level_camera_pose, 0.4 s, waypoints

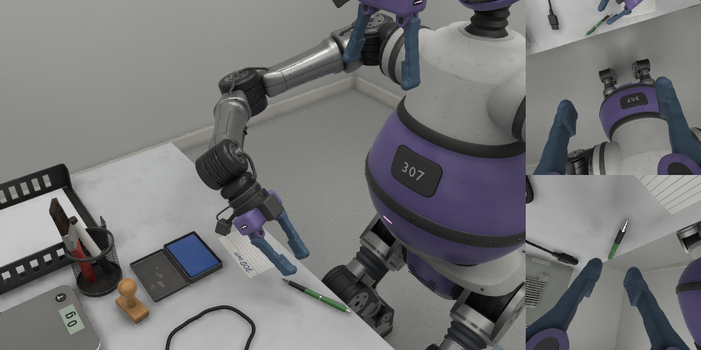R 57 627 597, 60 71 -38, 54 0 84, 30. L 174 293 665, 0 100 0, -59 0 80, 100. Camera 697, 0 60 80, 100 -1 0
R514657399560571462554500584030 L543573416500600500441500580100

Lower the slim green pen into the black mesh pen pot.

R514670399559571461554500584030
